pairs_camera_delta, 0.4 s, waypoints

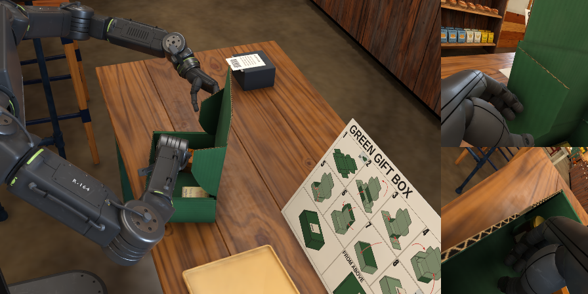R -137 79 1394, 9 73 68, -31 -63 71, 13, tips 12 25 105, 17 51 105, 3 52 105, -10 58 103, -23 54 92. L -43 -102 1376, -9 95 -31, -100 -8 5, 26, tips 13 -20 105, 18 -60 106, 4 -58 105, -10 -59 102, -23 -61 92. Base. Camera 1759, 3 -76 -64

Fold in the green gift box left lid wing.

R: position x=-1 y=+5 z=+3 rotation rx=-0.6 ry=-0.2 rz=+0.2 grip=+1 thumb thumb_x=+1 thumb_y=+1 thumb_z=+0 index index_x=+1 index_y=+2 index_z=+1 middle middle_x=+0 middle_y=+0 middle_z=+0 ring ring_x=+0 ring_y=-3 ring_z=+0 little little_x=+0 little_y=+0 little_z=+0 | L: position x=+8 y=+3 z=-1 rotation rx=+0.0 ry=+0.0 rz=+0.1 grip=-26 thumb thumb_x=+2 thumb_y=-27 thumb_z=-10 index index_x=-1 index_y=+17 index_z=-5 middle middle_x=+0 middle_y=+8 middle_z=-3 ring ring_x=+0 ring_y=+6 ring_z=+0 little little_x=+0 little_y=+7 little_z=+0 | base forward=+0 left=+0 turn_left=+0.0
